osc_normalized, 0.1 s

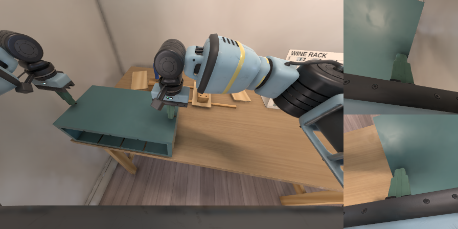R 487 3 158, 0 1 -100, 17 98 1, 0. L 555 419 162, 1 0 -100, 18 98 0, 0. Base. Head 0 50. Camera 209 0 492, 64 0 -77, 0 -100 0

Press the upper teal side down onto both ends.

[-0.088, 0.016, -0.002, 0.000, 0.000, 0.000, 1.00, -0.090, 0.013, -0.003, 0.000, 0.000, 0.000, 1.00, 0.000, 0.000, 0.000, 0.000, 0.000]
